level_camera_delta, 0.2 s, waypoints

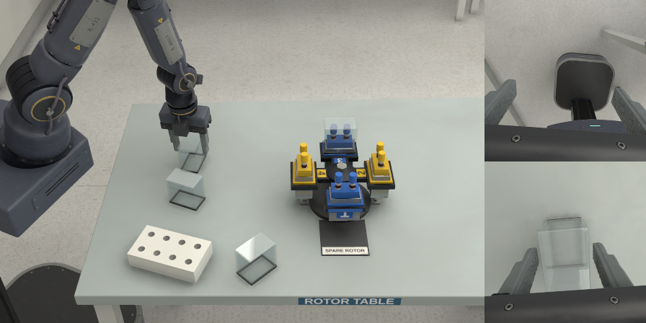R -174 963 1231, 3 99 12, 97 0 -26, 62. L -626 653 1615, 0 100 0, 89 0 -46, 110. Base. Camera 1015, -3 64 77, 100 5 0

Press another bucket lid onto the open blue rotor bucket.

R500500500500500500472 L500500500500500500500 B500500500
